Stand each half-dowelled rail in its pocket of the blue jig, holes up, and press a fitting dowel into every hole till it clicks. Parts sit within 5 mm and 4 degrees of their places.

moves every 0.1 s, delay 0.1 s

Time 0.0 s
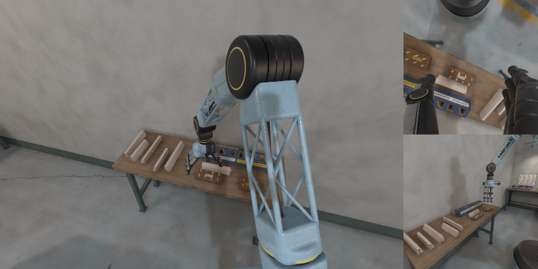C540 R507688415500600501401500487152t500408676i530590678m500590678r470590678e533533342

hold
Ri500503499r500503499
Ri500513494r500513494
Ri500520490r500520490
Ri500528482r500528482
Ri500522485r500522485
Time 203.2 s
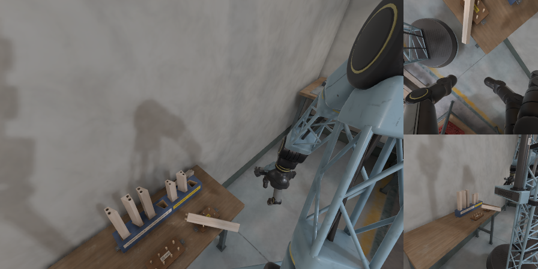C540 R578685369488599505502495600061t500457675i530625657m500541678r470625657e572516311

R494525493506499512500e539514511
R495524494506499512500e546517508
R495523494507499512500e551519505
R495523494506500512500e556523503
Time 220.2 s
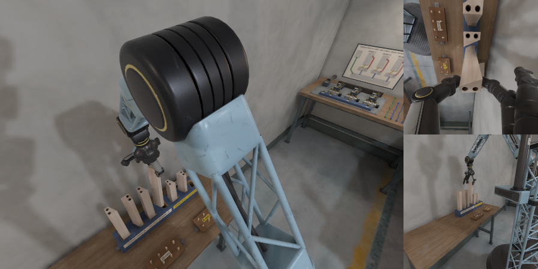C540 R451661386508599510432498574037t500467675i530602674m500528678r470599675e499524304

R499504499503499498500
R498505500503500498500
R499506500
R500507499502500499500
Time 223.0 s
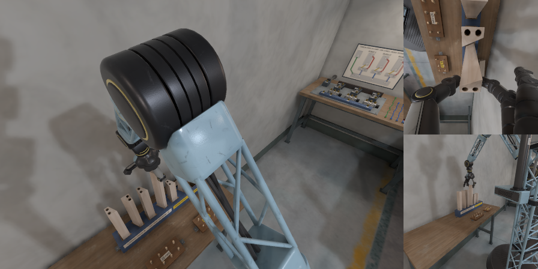C540 R451671386512598516432497574037t500467675i530602674m500528678r470599675e492527304

R497504497501499499500
R499503498501500499500
R500501499
hold
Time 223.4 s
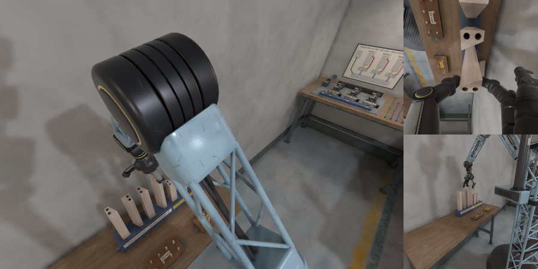C540 R450672386514598517432496573037t500467675i530602674m500528678r470599675e490528303

hold
R500506500
R500513500
R500519500
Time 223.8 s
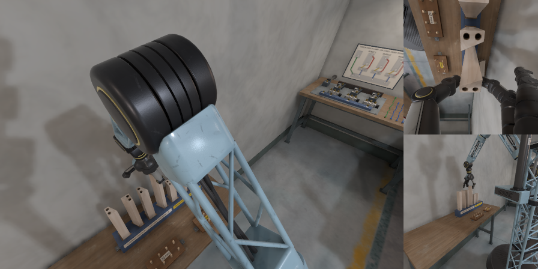C540 R450674386514598517432496573037t500467675i530602674m500528678r470599675e490528304

R500519500
R501516499
R501512500t500510497i500499500m500483495
R501506500t500503499m500494498
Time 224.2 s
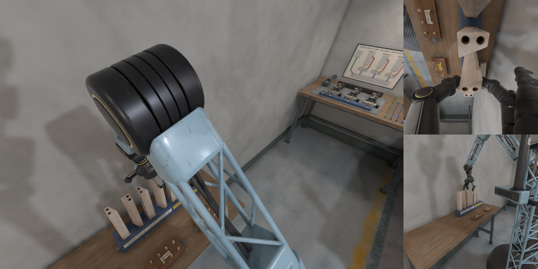C540 R450681385514598517432497573037t500467675i530602674m500528678r470599675e486532306

Rt500499500i500501500m500501500
Ri500501500
R500498500t500499500m500501500
Rt500499500
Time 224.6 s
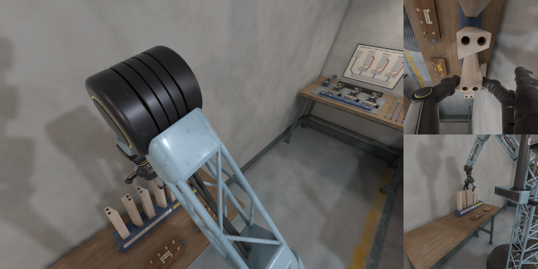C540 R450682386514598517432496573041t500466675i530602674m500530678r470599675e485532307

Rt500497500m500502500
Rt500493500i500508495m500508500r500508495
Rt500493500i500511493r500514491
Rt500496500i500512492r500519487
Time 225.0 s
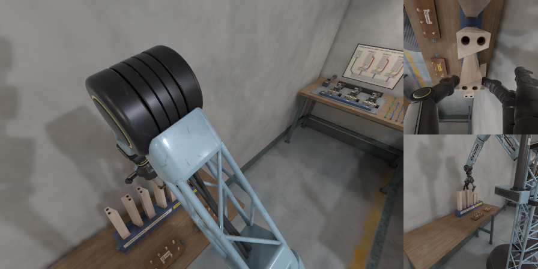C540 R450682386514598517432496573051t500461675i530607671m500536678r470605672e485532307

Ri500511492m500502500r500515489
Rt500501501i500510492r500513490
Ri500510492
Ri500508493r500505496
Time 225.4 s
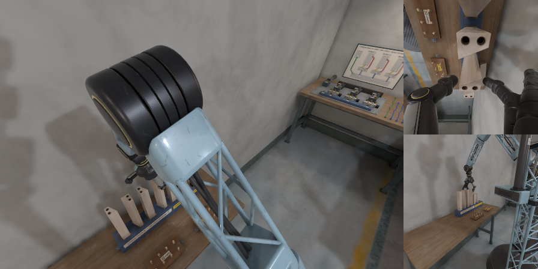C540 R450682386514598517432496573055t500460676i530619662m500538678r470622659e485532307

hold
hold
R500499500i500503497r500501499
R500496500
